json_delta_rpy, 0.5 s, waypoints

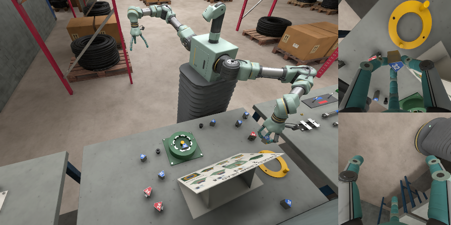R 384 -520 1154, 0 0 -100, 0 100 0, 142, tips 0 -82 147, 71 41 147, -71 41 147. L 4 574 991, -4 7 -100, 27 96 5, 26, tips 0 24 148, 15 -12 147, -15 -12 147. Base. Camera 694 776 1702, -29 -62 -73, -91 42 0

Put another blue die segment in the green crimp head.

{"right": {"position": {"x": 0.3, "y": -0.4, "z": -0.7}}, "left": {"position": {"x": 111.0, "y": -93.0, "z": -0.3}, "rotation": {"roll": -7.8, "pitch": -0.4, "yaw": -48.1}, "grip": 0.08, "thumb": {"thumb_x": 0.0, "thumb_y": -26.2, "thumb_z": -13.3}, "index": {"index_x": -4.8, "index_y": 18.5, "index_z": -6.1}, "middle": {"middle_x": 4.6, "middle_y": 18.5, "middle_z": -6.0}}, "base": {"forward": 0.1, "left": -0.1, "turn_left": 0.0}}
